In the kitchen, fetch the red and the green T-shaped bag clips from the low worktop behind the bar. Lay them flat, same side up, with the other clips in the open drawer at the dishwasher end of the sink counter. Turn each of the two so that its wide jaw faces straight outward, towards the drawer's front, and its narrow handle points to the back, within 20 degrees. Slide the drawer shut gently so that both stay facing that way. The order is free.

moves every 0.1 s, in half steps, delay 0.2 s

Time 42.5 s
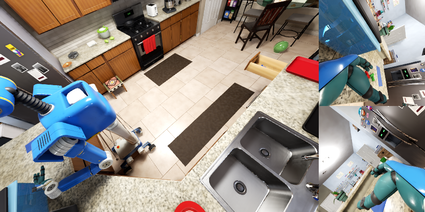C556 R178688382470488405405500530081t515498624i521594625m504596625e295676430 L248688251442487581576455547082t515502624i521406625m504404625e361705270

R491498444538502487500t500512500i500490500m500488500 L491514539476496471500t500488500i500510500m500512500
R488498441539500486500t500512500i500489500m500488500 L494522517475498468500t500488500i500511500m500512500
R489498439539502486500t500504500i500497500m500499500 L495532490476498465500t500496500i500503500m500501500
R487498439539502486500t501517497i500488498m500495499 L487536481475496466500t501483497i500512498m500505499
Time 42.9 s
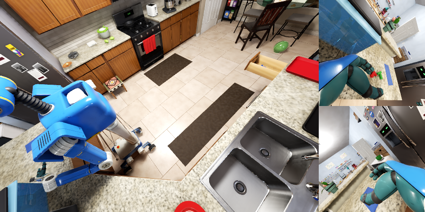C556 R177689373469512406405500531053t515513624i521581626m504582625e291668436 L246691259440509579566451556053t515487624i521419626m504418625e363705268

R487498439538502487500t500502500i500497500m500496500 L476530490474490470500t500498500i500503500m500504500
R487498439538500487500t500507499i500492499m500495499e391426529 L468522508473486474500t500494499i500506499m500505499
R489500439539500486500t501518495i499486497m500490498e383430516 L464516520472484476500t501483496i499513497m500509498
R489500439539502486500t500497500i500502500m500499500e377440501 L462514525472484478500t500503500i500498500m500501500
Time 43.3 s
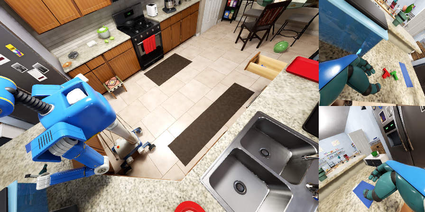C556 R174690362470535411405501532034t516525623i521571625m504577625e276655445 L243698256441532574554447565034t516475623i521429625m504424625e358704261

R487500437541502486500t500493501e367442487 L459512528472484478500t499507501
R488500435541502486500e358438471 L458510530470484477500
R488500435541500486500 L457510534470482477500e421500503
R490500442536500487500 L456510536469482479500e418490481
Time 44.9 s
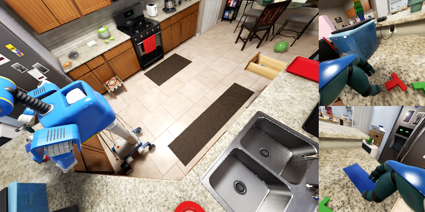C556 R167695330486592463406500535038t515520624i521573625m504574625e210640420 L210711279462592500495498600039t515480624i521426625m504426625e296692263

hold
hold
hold
hold
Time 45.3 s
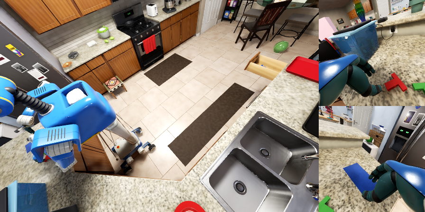C556 R167695329487593465406500535038t515520624i521573625m504574625e209642419 L210711279462593497494500600039t515480624i521426625m504426625e295691264

R504494499 L504496499
hold
hold
L504496499
hold
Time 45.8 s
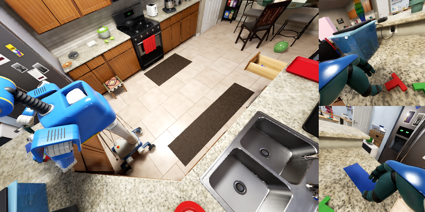C556 R167695328487593465406500535038t515520624i521573625m504574625e209641419 L210711279462593497494500600039t515480624i521426625m504426625e295691264

hold
L487516500
L471536499500502500500e481484494
L456558498e468470481
L453568495500504500500e460462474
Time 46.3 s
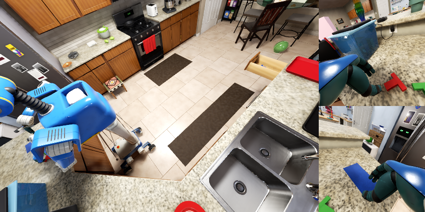C556 R167694328487593465406500535038t515520624i521573625m504574625e209641419 L209713279463593497494500600039t515480624i521426625m504426625e295691264

L463568496e468468483
L478556497502502501500e478476490
L492540499e486486497
L498528499e490490499
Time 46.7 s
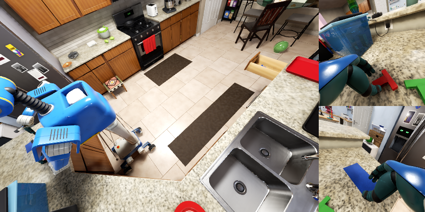C556 R167695328487593465406500535038t515520624i521573625m504574625e209642419 L200726278463593498496501600039t515480624i521426625m504426625e288685261

L500516500
hold
hold
L502500501m500499501
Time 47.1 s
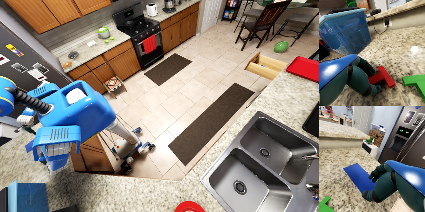C556 R167694329487593465406500535038t515520624i521573625m504574625e209641419 L199731278462593498496500600039t515480624i521426625m504427624e286683260

hold
Lt500488500i500511500m500510501
L502498501e493492496
L502496501t500489500i500512500m500511500e491490495
L501498503t501498500i500502500m500501500
R505500497 L504484501t501496499i500503499m500499500e492490491
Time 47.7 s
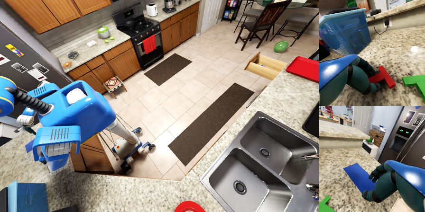C556 R167694328487593465406500535038t515520624i521573625m504574625e209641419 L199731278463593498496500600025t515473624i521434625m504432625e286683260

R510506491 L510458501t501494498i500503498e487478475
R515512482 L517444493496506505500t501496499i500503499e494478460
R520520473 L520452484490516511500i500504499m500502499
R523526468 L528468473486526516500t500497499i500504499
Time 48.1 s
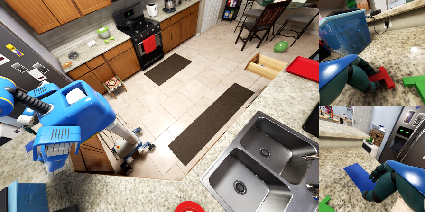C556 R167695328487593465406500535038t515520624i521573625m504574625e209643418 L199730279463593498496500600021t515471624i521435625m504435625e285680257

R527530463500502500500 L537474466484532518500t500498500
R530532461 L547466461480534516500t500496499
R528534461 L557452462479534512500t501495499i499504499e547472410
R528534461 L566436465482536504500t501493498m500501500e546456408
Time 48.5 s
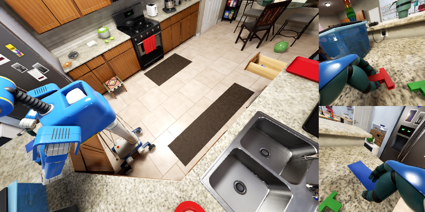C556 R171700323487593465406500535038t515520624i521573625m504574625e207652413 L203721275455589497508507599018t515469624i522436625m504436625e290679244

R527534463 L573424470483536494500t501493498i499505499m500502500e545446410
R527532465 L575426470485536489500t501492498i500506498e549440415
R523528470500502500500 L574440468485536487500i500507498m500503499e554438421
R519522475 L568464460485538487500e567436425
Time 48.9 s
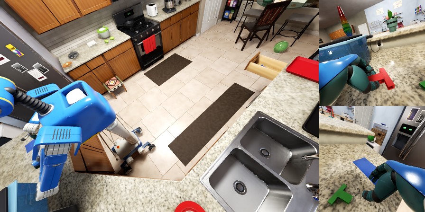C556 R176708314487593465407500535038t515520624i521573625m504574625e207662406 L215710268450586498533522592017t515469624i521436625m504436625e300672227

R515516480 L562488453485538489500e580440430
R511508487 L555506449486536491500e588444439
L548516451489532496500e584450452
L539518458490528499500
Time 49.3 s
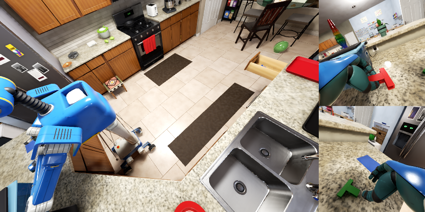C556 R180713309486593465407500536038t515520624i521573625m504574625e207668400 L229702260457590500557527578017t515469624i521437625m504437624e313660212

L529514472492520499500
L518508483494512498500
L509504492t500495499i500505499m500501500
L503500499500502500500
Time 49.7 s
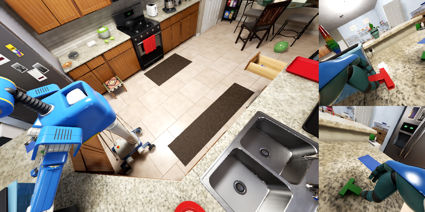C556 R180714308486593465407500536038t515520624i521573625m504574625e207669400 L237706252459591502571531563017t515469624i521437625m504437624e327652205

L500498500
hold
R501500498
R498514487
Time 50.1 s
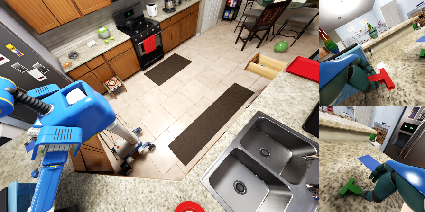C556 R180714309486593465407500536038t515520624i521573625m504574625e207669400 L238707251460592502573531561017t514469624i521437625m504437625e329651204

R492530474
R487546464500498500500e499522464
R487556462e500524462
R491554472
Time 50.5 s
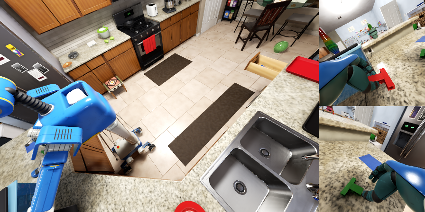C556 R179717306486593465407500536038t515520624i521573625m504574625e208671397 L238707251460591502573531561017t514469624i521437625m504437625e329651204

R495546484500500500500
R499534491
R502524494
R503512499
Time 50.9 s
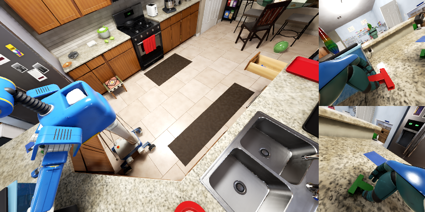C556 R177727300487593465407500536038t515520624i521573625m504574625e208675391 L237707251460592502573531561017t514469624i521437625m504437625e329651204

R500504500
hold
hold
hold
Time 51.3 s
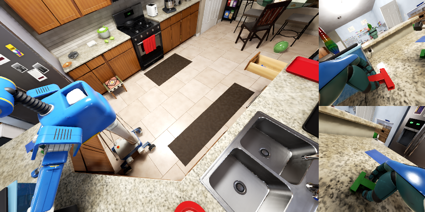C556 R177731300487593465407500536038t515520624i521573625m504574625e209677390 L237707251460591502573531561017t514469624i521437625m504437625e329651204

Rt500511500i500489500m500489500
hold
Rt500511500i500488500m500488500
Rt500502500i500498500m500499500
Rt500504498i500497498m500501499
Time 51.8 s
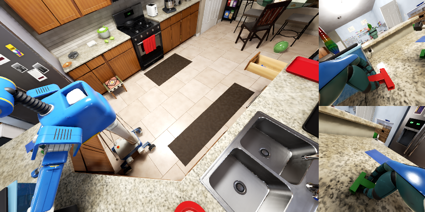C556 R177731299487593465407500536021t515528624i521565625m504564625e209677390 L237707251460591502573531561017t514469624i521437625m504437625e329651204

Rt501509497i500495498m500501499
Rm500499499
Ri499493498m500498499
R503482503
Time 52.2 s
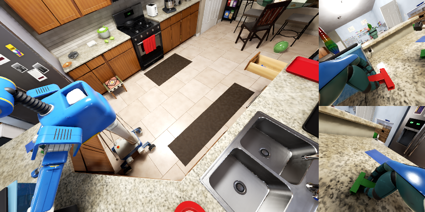C556 R177731299487593465407500536019t515530623i521565625m504564625e209677390 L237707251460592502573531561017t514469624i521437625m504437625e329651204

R506456508
R507436511501492504500e485468520
R508432513501478509500e481456532
R511434510502468513500e482450540 Lt502495499m500502499
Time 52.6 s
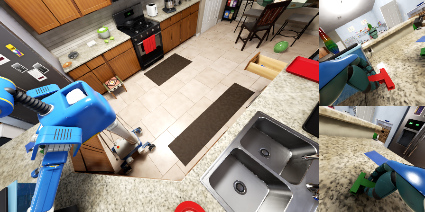C556 R177726300487593465406500535019t515530623i521564625m504563624e209676391 L237707251460592502573531561017t514469624i521437625m504437625e329651204

R512438508503462516500e486448542
R513440506503464516500
R513448504501466515500
R511456504500472513500
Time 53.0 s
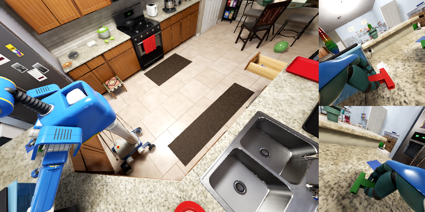C556 R179714302486592464401491514019t515530623i521564625m504563624e206667398 L237707251460591502573531561017t515469624i521437625m504438624e329651204

R509468503501480509500
R506480502501488504500
R504490501
hold
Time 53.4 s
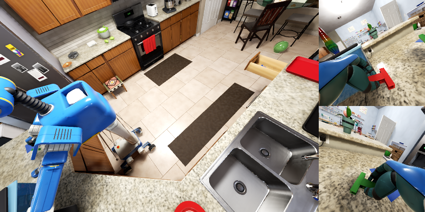C556 R180707303486591462401483497019t515530623i521564625m504563624e205659404 L237707251460591502573531561017t516469624i521437625m504438624e329651204

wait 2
Lt500495499
B497502502
B494506504
B491509506
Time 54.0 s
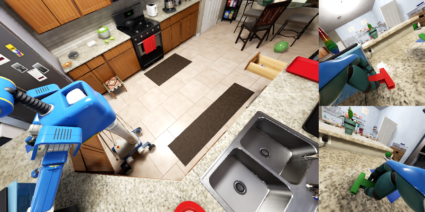C556 R180706303486591462402483496019t515530623i521564625m504563624e205658405 L237707251460592502573531561017t516469624i521437625m504438624e329651204

B488511508
R509494497501500503500 B484514511
R507494498 B482517513
B479519515
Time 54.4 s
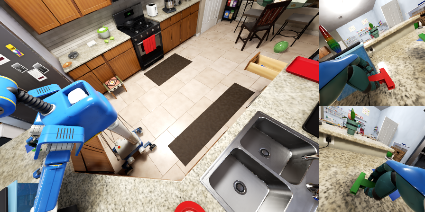C556 R185707300487591461402483494019t515530623i521564625m504563624e208658403 L243707250460592501572531562017t515469624i521437625m504438624e337651204

B475521517
B473523518
B470526520
B467529523
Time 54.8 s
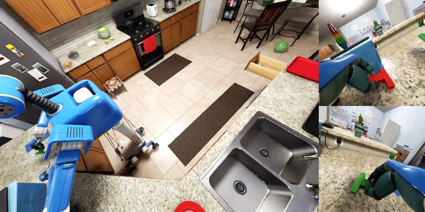C556 R197706295488591461402483491019t515530623i521564625m504563624e217658398 L257707246460592500569531565017t515469624i521437625m504438624e355651205

B465531524
B462533526
B459535528
B457537529
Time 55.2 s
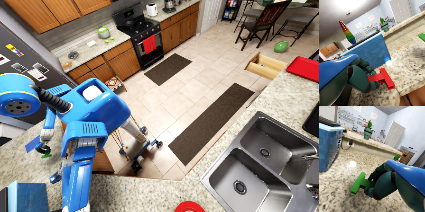C556 R221706287490591461403483484019t515530623i521564625m504563624e232658391 L284707243460592497565531570017t515469624i521437625m504438624e382651208

B456539530
Lt499494499 B453541532
B451542533
B450543534
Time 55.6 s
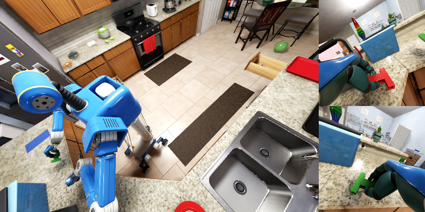C556 R246706279493591460404483476019t515530623i521564625m504563624e252658383 L312707240460592494559531575017t515469624i521437625m504438624e417651214

B448544535
B447545536
B445547538
L503496503 B444548538
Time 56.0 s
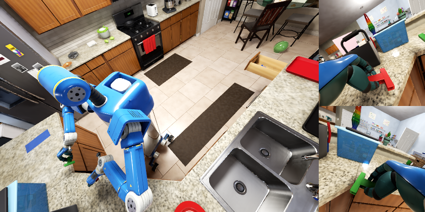C556 R285706272498591460408483466019t515530623i521564625m504563624e276658377 L355707241461591490550531581017t514469624i521437625m504438624e457651225

B443548538
B444549538
Lt502495499 B442550539
B442550539
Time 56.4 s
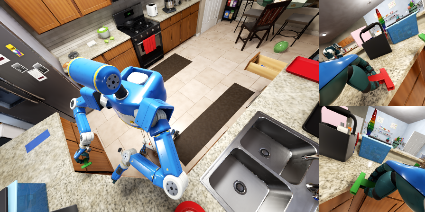C556 R324706269502591460412483455019t515530623i521564625m504563624e303658372 L397707246462591485541531586016t514469624i521437625m504438624e500651242

B441550540
B442550539
B442549539
B441549540
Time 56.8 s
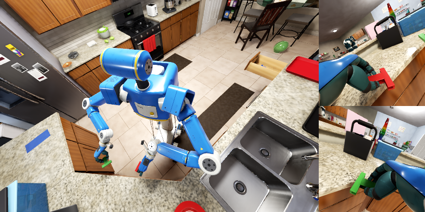C556 R365706271507591460418483445019t515530623i521564625m504563624e332658371 L440707257465592481530531590017t515469624i521437625m504438624e543651265

B443548539
B444548538
B445547537
B445546537
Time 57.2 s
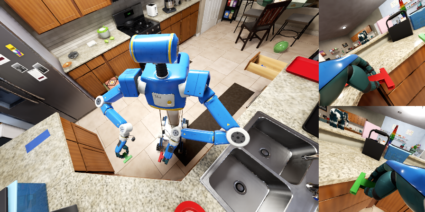C556 R405706279512591461425482436019t515530623i521564625m504563624e361659372 L481706274467591476520531593017t515469624i521437625m504438624e584650293

B447545537
B449544535
B449543534
B452542533
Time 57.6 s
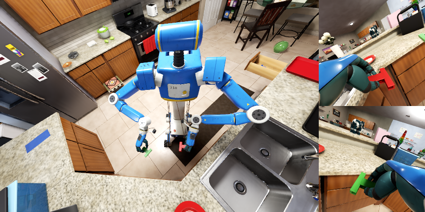C556 R442706289516591463433482428019t515530623i521564625m504563624e388659377 L519706292470591473509531595017t515469624i521437625m504438624e618650323

B454541533
B457539531
B458537530
B461535527
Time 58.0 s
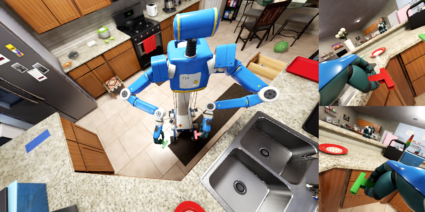C556 R474705303520591464440482422019t515530623i521564625m504563624e411659385 L550706314472591470500531595017t515469624i521437625m504438624e645650353

B462532525
B464530523
B467528522
B470526520
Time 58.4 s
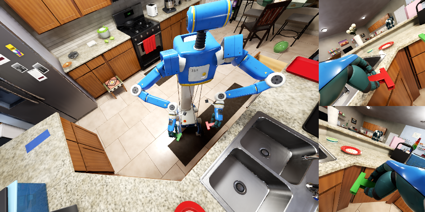C556 R500705315522591466447482417019t515530623i521564625m504563624e430659392 L575706332475591468492531595017t515469624i521437625m504438624e665650380

B473523518
B476521516
B479518514
B482516513
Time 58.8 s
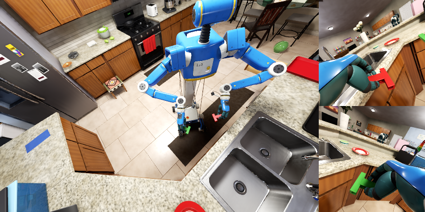C556 R516705325524591467452482414019t515530623i521564625m504563624e443659399 L590706347477591466486531594017t515469624i521437625m504438624e679650401

B485513510
B488510508
B492507506
B495505504
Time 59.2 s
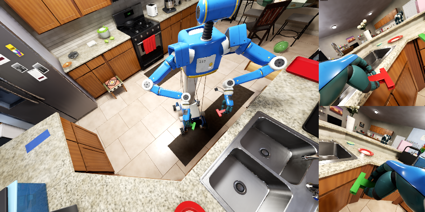C556 R529705334526591468455482412019t515530623i521564625m504563624e452659403 L602706359478591466482531593017t515469624i521437625m504438624e687650415

hold
B500503503
B500509508
B500516514
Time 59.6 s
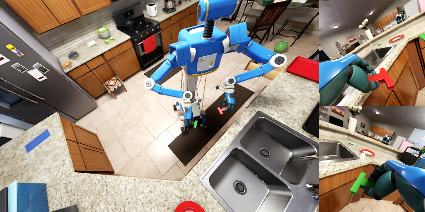C556 R532705336526591469457482412019t515530623i521564625m504563624e454659405 L605706362479591465481531593017t515469624i521437625m504438624e689650419

B501523521
B501530527
B500536533
B500542539
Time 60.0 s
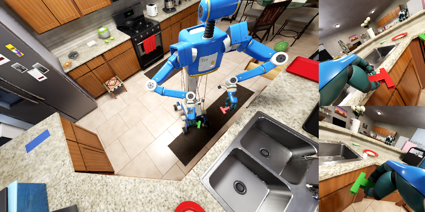C556 R542706336528591470460483410019t515530623i521564625m504563624e463659401 L613706364481592465477531592017t515469624i521437625m504438624e698650426

B500547544
B499553549
B499557553
B499561557
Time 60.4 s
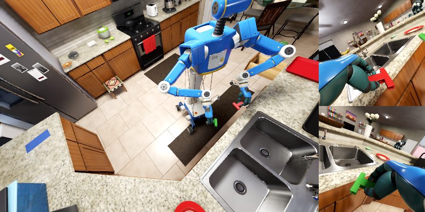C556 R576706338531591473471483406019t515530623i521564625m504563624e490659394 L644706374485592463467531589017t515469624i521437625m504438624e720650445

B499565560
B498568563
B498570565
B498572567
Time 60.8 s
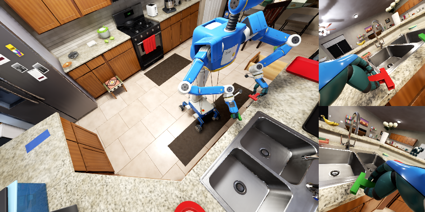C556 R624706348535591479487483402019t515530623i521564625m504563624e530659388 L685706395491592461452531582017t515469624i521437625m504438624e748650478

B498574568
B498574569
Lt500494498m500500501 B498574569
B498572567
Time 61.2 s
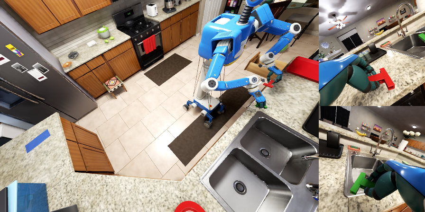C556 R678706370538591486506483402019t515530623i521564625m504563624e576659391 L728706428499591460437531571017t515469624i521437625m504438624e773650521

B498571566
B498568563
B498565560
B499562558
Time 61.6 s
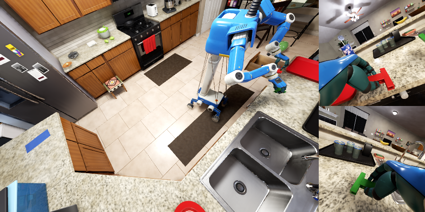C556 R727706403540591494526483405019t515530623i521564625m504563624e623659403 L764706470507591460424531557016t514469624i521437625m504438625e789650570

B499557554
B499554550
B499549545
B500542539
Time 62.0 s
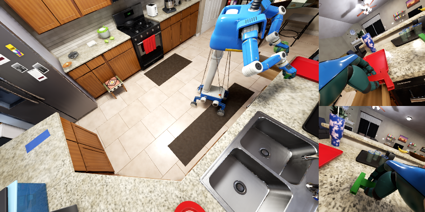C556 R763705439541591501542482411019t515530623i521564625m504563624e660659420 L788706512514591462415531543016t514469624i521437625m504438625e795650613

Lt502495499m500501499 B500537534
B500531528
B500524522
B501516516
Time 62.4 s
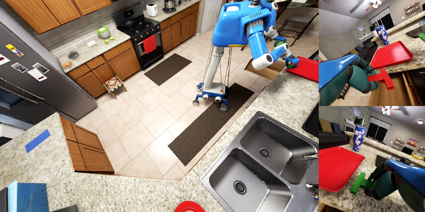C556 R782705465540591505552482416019t515530623i521564625m504563624e684659436 L799706540518591463411531533016t514469624i521437625m504438625e795650644

B501509510
hold
R494504485503500499500
hold
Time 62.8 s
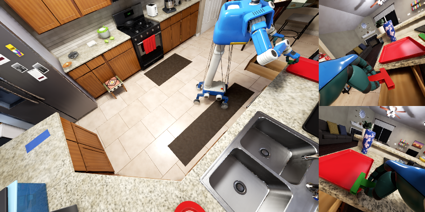C556 R792705481539592507557482420019t515530623i521564625m504563624e692657443 L805707557520591464409531528016t515469624i521437625m504438624e794651656

R503502497
hold
hold
hold
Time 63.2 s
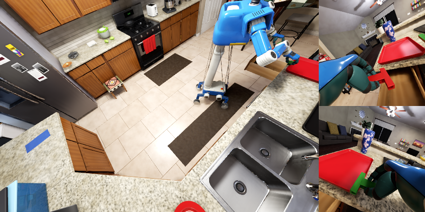C556 R791706479540591509557483420019t515530623i521564625m504563624e692657443 L803706555521592465409531528016t515469624i521437625m504438624e794651656

hold
hold
hold
R503504499497494501500 L499506496502506501500
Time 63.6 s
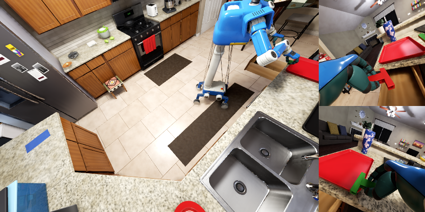C556 R792706480540591508557482420019t515530623i521564625m504563624e693658444 L804706556520591465409531528016t515469624i521437625m504438624e794651657

R506508506495488503500 L498510499504514501500
R508510513493482502500t502507498m500499500 L496516501506524502500
R509514518491476503500 L494520500508532503500
R510516520488472504500 L492526499509536503500
